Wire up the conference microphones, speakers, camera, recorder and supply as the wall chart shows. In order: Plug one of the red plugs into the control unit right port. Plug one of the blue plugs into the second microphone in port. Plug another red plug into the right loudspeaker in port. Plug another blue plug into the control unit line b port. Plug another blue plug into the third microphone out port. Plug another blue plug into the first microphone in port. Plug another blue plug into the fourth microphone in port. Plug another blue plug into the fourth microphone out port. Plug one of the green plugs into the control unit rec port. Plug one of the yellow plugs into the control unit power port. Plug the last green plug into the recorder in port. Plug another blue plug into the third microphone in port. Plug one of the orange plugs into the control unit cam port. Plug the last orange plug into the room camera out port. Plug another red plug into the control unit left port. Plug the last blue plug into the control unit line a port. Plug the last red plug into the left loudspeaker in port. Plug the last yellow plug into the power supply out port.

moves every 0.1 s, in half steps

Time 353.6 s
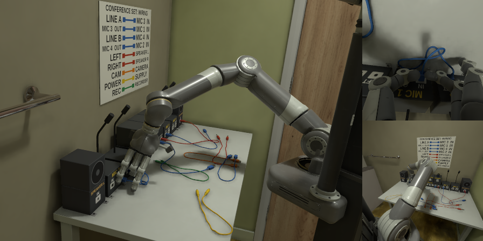C518 R463641508472596505481499402009t500482658i530595676m500514660r470595676e564547552

R498498500t500505497m500491496
R502500498t500499500m500501500
R507500497498504502500t500498500m500502500
R511504496493504507500t500497500m500503500
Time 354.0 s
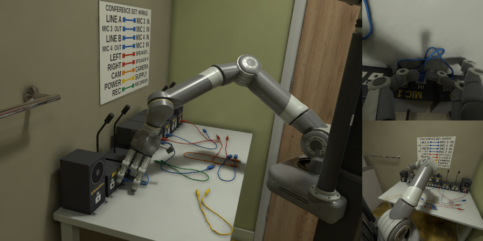C518 R464641507471596504480498402012t500481658i530595676m500516661r470594676e565546553

R511506494490504511500
R507506497490502511500i500505497r500506497
R503504496493500507500t500500499i500516491r500518491
R502502498t500501500i500517491r500519490
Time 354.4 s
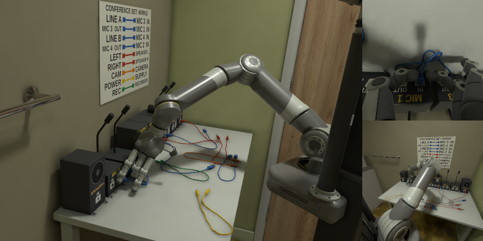C518 R466642506465593499479491403015t500479658i530603672m500517661r470604671e569546557

Ri500516490r500521487
Ri500514490r500514490
Ri500512490r500511492
Rt500504500i500510492m500495499r500507494
